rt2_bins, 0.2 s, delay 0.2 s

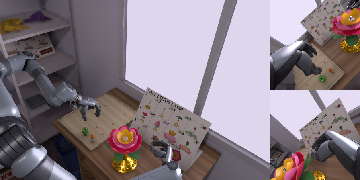R 604 -316 186, -10 96 -24, 99 10 0, 12, tips 17 32 123, 25 61 124, 6 61 124, -13 40 67. L 462 25 199, 1 -7 -100, -99 11 -2, 50, tips 17 -14 124, 27 -81 125, 6 -80 125, -13 -40 66. Base. Camera 66 -761 1034, 53 60 -60, 77 -64 5

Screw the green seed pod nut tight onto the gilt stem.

0 128 128 128 128 128 128 223 128 128 128 128 128 128 128 128 128 128 128 128 123 146 108 132 128 125 127 127 130 128 128 128 128 128 127 128 128 128 129 128 128 128
